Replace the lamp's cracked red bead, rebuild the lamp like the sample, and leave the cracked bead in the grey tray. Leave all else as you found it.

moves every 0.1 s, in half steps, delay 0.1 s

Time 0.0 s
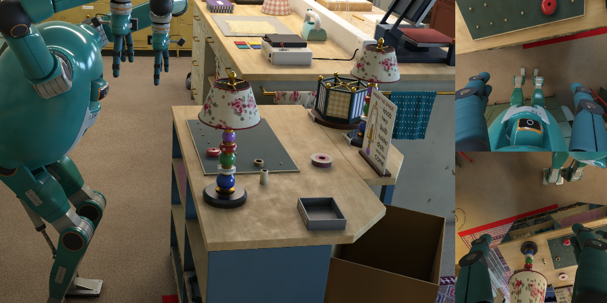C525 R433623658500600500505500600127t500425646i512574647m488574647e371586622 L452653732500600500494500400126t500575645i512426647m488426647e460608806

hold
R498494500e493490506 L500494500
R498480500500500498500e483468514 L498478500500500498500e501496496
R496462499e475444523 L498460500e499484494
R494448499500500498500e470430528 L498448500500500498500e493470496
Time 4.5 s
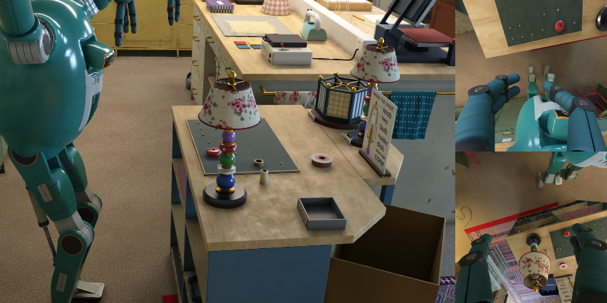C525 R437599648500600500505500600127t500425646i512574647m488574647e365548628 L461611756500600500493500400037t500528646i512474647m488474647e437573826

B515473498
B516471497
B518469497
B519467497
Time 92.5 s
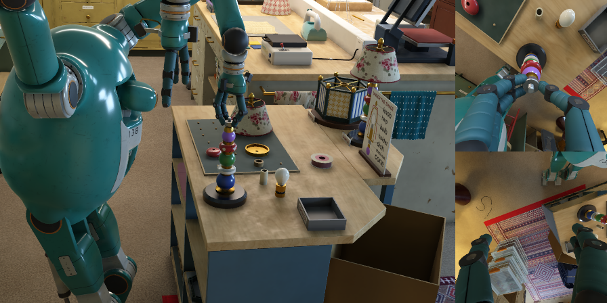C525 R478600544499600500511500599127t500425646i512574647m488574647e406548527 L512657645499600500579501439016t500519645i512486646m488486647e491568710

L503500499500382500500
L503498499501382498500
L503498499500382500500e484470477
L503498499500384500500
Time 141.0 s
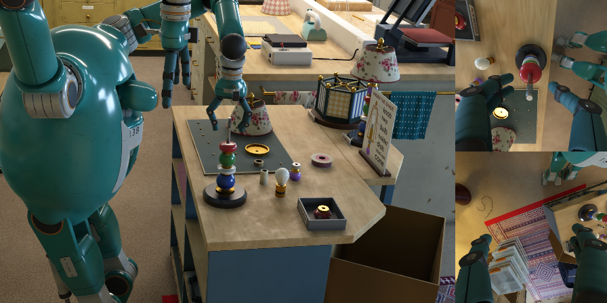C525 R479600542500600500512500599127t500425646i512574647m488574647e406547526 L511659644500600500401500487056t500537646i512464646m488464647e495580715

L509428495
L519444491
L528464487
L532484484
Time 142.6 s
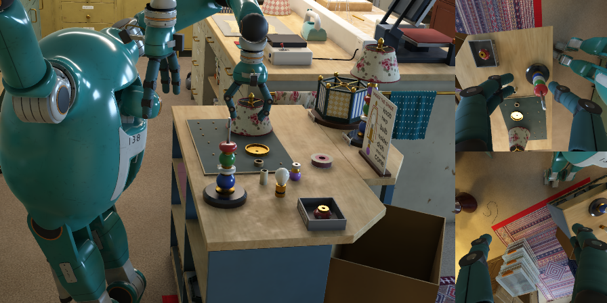C525 R471600521500600500526500596127t500425646i512574647m488574647e396547516 L524642612500600500400500502056t500537646i512464646m488464647e510574686

B513478458
B508486473
B503494489
hold
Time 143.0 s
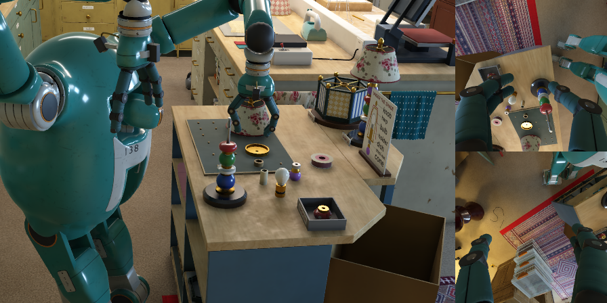C525 R464600508500600501535499594127t500425646i512574647m488574647e389547511 L525642595500600500401500511056t500537646i512464646m488464647e518574671

hold
hold
hold
hold
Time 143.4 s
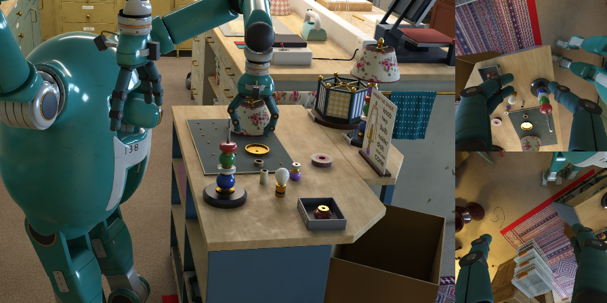C525 R464599510500600500535500594127t500425646i512574647m488574647e389547511 L525642596500600500401500511056t500537646i512464646m488464647e518574671

hold
hold
L504492503500490500500t500495500i500505500m500505500
L511488504500478500500
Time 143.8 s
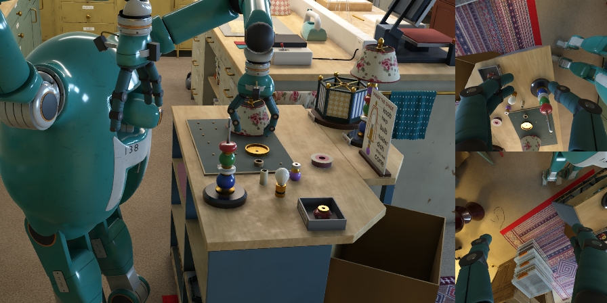C525 R464599509500600500535500594127t500425646i512574647m488574647e389547511 L525642596500600500401500510056t500537646i512464646m488464647e518574670

L524506511500470500500t500495500m500505500
L539534518500462500500t500499500i500501500m500501500
L558562526500450500500t500495499i500503500m500504499
L573578531500440500500t500498500m500503500
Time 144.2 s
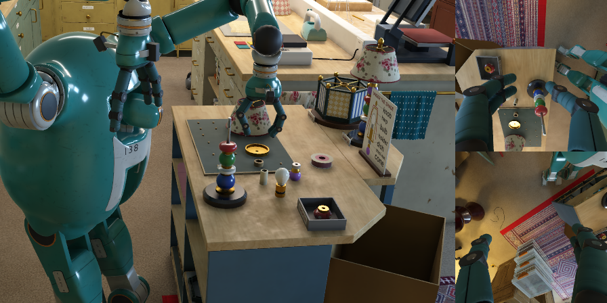C525 R464600509500600500535500594127t500425646i512574647m488574647e389547511 L531645599500600500401500485047t500532646i512468646m488469647e518575672

L579586534500436500500t500495499m500503499e515538507
L581588535500434498500t500500501i500500501m500500501e514538501
L581588535500434498500t500501500i500501500e515542497
L580588537500434498500
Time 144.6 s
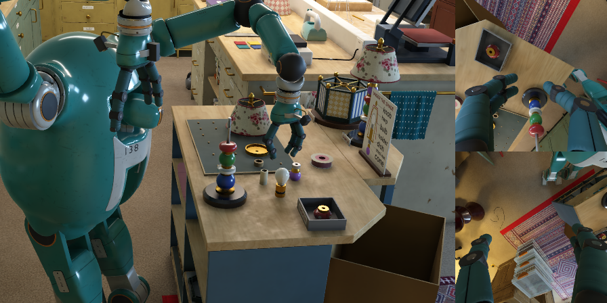C525 R464599509500600500535500594127t500425646i512574647m488574647e389547511 L549664606500600500420500440042t500529645i512470647m488471647e521583673

L580588537500434500500i500501500
L581588535500434498500m500501499
L579588534500434498500
L579586534498434498500
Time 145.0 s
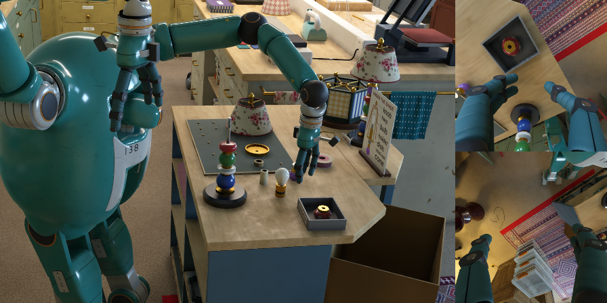C525 R464600509500600500535500594127t500425646i512574647m488574647e389547511 L568686614499600500465500406042t500530645i512471647m488471646e526599669

L575582533498438498500
L566576528500444498500
L544560517500458498500
L523542509500472498500
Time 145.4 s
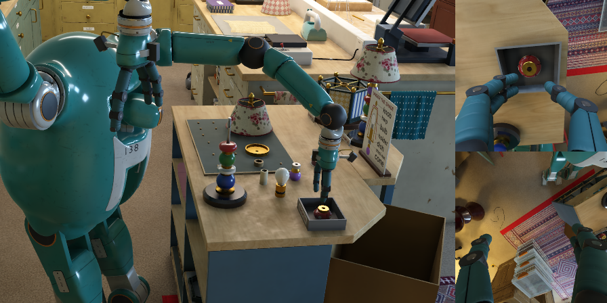C525 R464600509500600500535500594127t500425646i512574647m488574647e389547511 L581701620499600500503500400042t500530645i512471647m488472646e527611664

L507520504500486498500
hold
L500500500
hold
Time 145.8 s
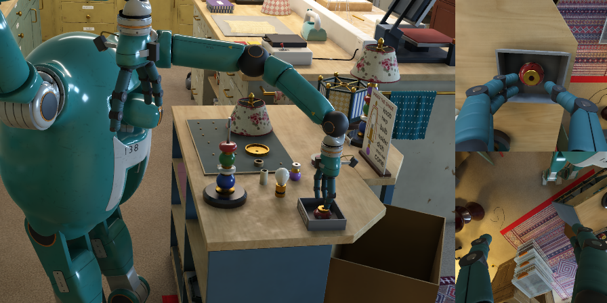C525 R464600509500600500535500594127t500425646i512574647m488574647e389547511 L583705621500600500512500401042t500530645i512471647m488472646e527616661

hold
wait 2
L504512499
L506524499
L502532498
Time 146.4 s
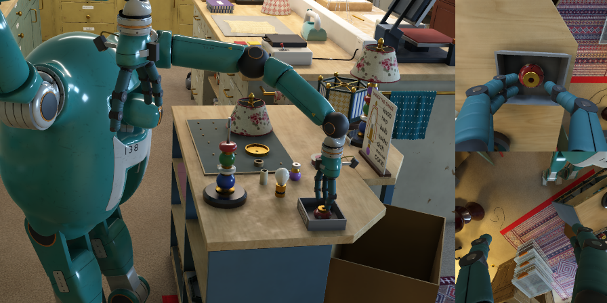C525 R464600509500600500535500594127t500425646i512574647m488574647e389547511 L584707621500600500512500401042t500530645i512471647m488472646e527619659

L502528498t500496500i500505500m500503500
L500516500t500495500m500504500
L500506500i500505500m500504500
Lt500495500i500505500m500504500
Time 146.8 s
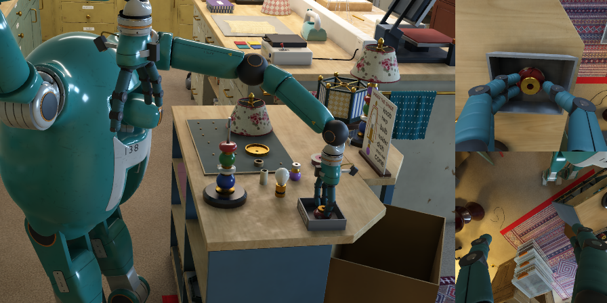C525 R464600509500600500535500594127t500425646i512574647m488574647e389547511 L584711621500600500512500401035t500527645i512475647m488474646e527622658

Lt500496500i500505500m500504500
Lt500495500i500505500m500504500
Lt500496500i500506499m500504500
Lt500501500m500501500
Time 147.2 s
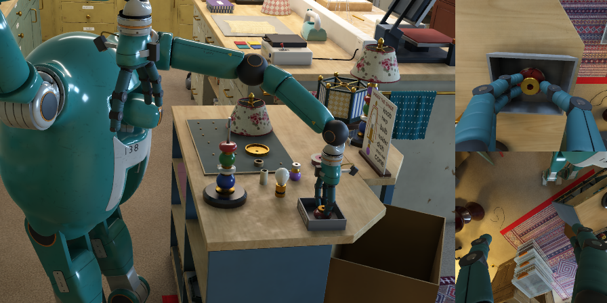C525 R464600509500600500535500594127t500425646i512574647m488574647e389547511 L584711621500600500512500401026t500522646i512480647m488478646e527622658

Lt500499500i500501500
Lt500495498i500502499m500502499
Lt500491498i500504499m500504499
Lt500490497i500506498m500506498
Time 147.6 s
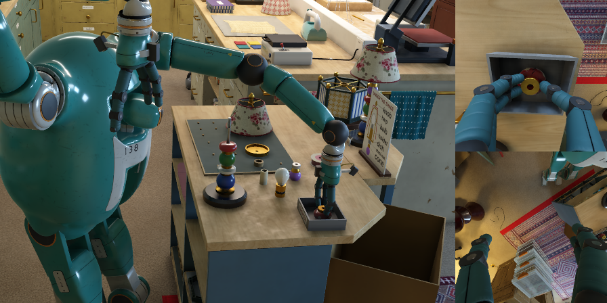C525 R464600509500600500535500594127t500425646i512574647m488574647e389547511 L584711620500600500512500401025t500522645i512481647m488478646e527622658

Li500507498m500507498
hold
Lm500508498
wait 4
L498502502
hold
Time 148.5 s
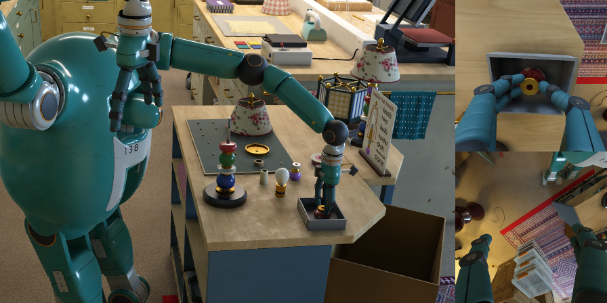C525 R464600509500600500535500594127t500425646i512574647m488574647e389547511 L584711621500600500512500401023t500520645i512481646m488479646e527622658

hold
hold
L500494500
L500486500
L502472500
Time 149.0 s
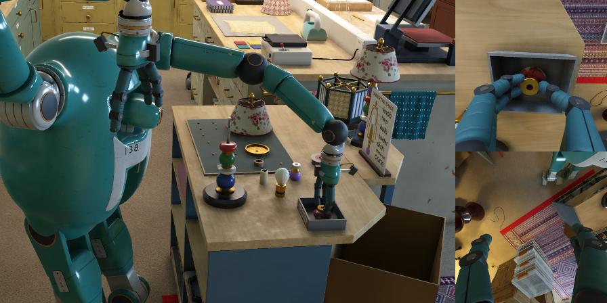C525 R464600509499600500535500594127t500425646i512574647m488574647e389547511 L584710621500600500512500401023t500520645i512482646m488479646e527621658

L498458500
L491436502e503442525
L480416506e501422537
L470400508
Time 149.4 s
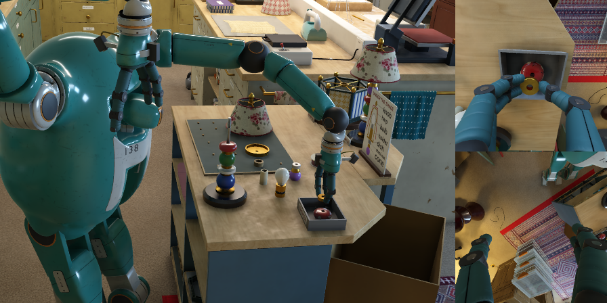C525 R464600509500600500535500594127t500425646i512574647m488574647e389547511 L582699621500600500512500401023t500520645i512482646m488479646e527614662

L459392510
L455390511
L457390512
L457390512
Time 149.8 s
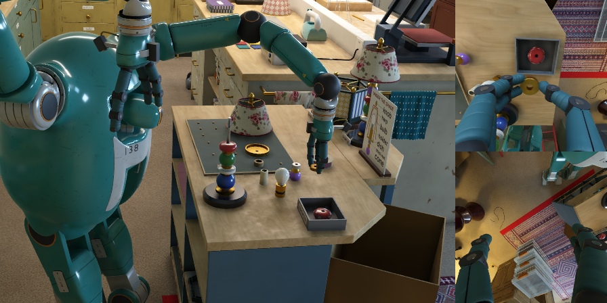C525 R464600509500600500535500594127t500425646i512574647m488574647e389547510 L574676624501600500512500401023t500520645i512482646m488479646e525595673

L457390512
L459392512e469440534
L461398511e469448531
L467418510e475460523
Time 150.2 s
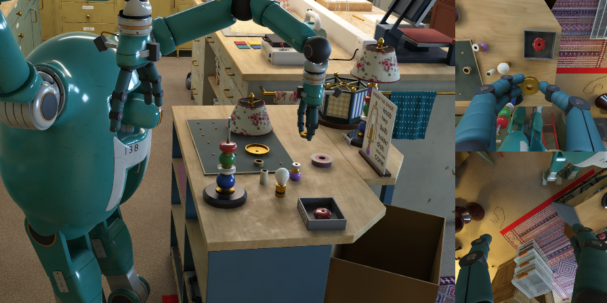C525 R464599509500600500535500594127t500425646i512574647m488574647e389547511 L565652626501600500511500401023t500520645i512482646m488479646e518581683

L474444507e483474515
L487474504500500502500
L494496501
L498508502
